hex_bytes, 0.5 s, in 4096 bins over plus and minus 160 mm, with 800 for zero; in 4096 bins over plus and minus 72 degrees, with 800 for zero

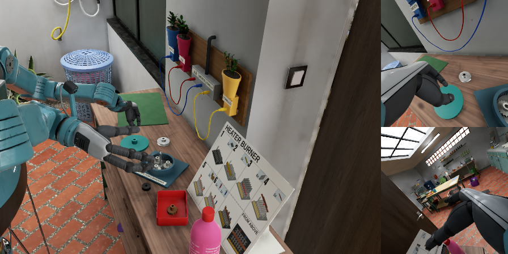R -85 428 586, 90 25 36, 36 3 -93, 96, tips 15 -12 123, 21 106 124, 4 106 125. L -185 753 1162, 30 95 -9, -24 -1 -97, 13, tips 15 -27 124, 16 -67 126, 7 -43 74. Base. Camera 877, 3 54 84, 100 -5 0

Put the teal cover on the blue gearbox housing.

8008008008008008000008008008008008008008008008004AD65792C7ED92A86DDEE800800800800800800800800800800800800
